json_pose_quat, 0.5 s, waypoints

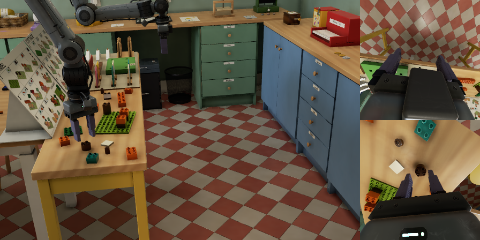R 190 -587 811, 0 0 -100, -82 -57 0, 42. L 495 170 894, 0 0 -100, 0 -100 0, 94. Base. Camera 416 -1845 1389, 6 91 -40, 100 -9 -4
{"right": {"position": [0.190, -0.587, 0.811], "rotation": [0.000, -0.885, 0.466, 0.000], "gripper": 0.042}, "left": {"position": [0.495, 0.170, 0.894], "rotation": [0.000, 1.000, 0.000, 0.000], "gripper": 0.094}, "base": [0.000, 0.000, 0.000]}

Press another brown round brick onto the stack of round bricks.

{"right": {"position": [0.190, -0.591, 0.804], "rotation": [0.000, -0.887, 0.461, 0.001]}, "left": {"position": [0.495, 0.171, 0.894]}}
